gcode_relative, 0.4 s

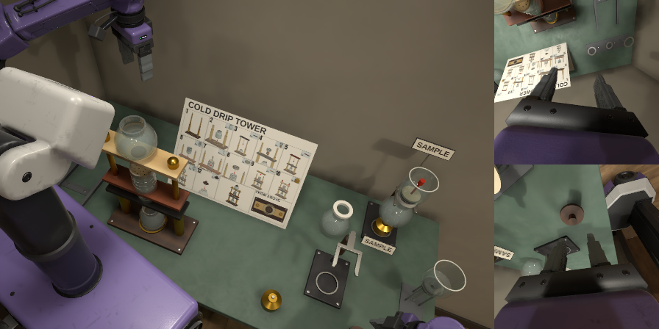R 420 -477 800, 1 43 -90, -100 3 1, 40. L 471 329 1145, -1 0 -100, 18 98 0, 70. Base. Camera 12 -266 1729, 54 29 -79, 59 -80 11

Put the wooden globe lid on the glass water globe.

T1 G91 G1 X1.4 Y-4.1 Z-6.6 A0.0 B0.1 C0.7 S39.8
T2 G91 G1 X0.5 Y-0.3 Z-0.1
